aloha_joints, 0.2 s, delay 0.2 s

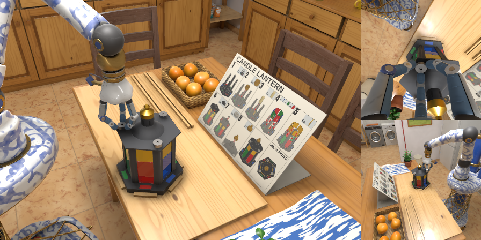R joints -28 34 -91 124 40 61 -63, 306 -249 206, 2 -3 -100, 93 -35 3, 25, tips 0 -20 147, 18 10 146, -18 10 147. Torso joints 499. Base. Camera -147 -806 763, 63 48 -61, 62 -78 3
[-0.480, 0.595, -1.580, 2.156, 0.695, 1.070, -1.097, 0.17, 0.000, -0.020, 0.147, 0.018, 0.010, 0.146, -0.018, 0.010, 0.147, 0.499, 0.000, 0.000, 0.000]

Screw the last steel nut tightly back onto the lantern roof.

[-0.474, 0.594, -1.572, 2.162, 0.699, 1.061, -1.102, 0.03, 0.000, -0.002, 0.138, -0.004, -0.003, 0.133, 0.004, -0.003, 0.134, 0.499, 0.000, 0.000, 0.000]
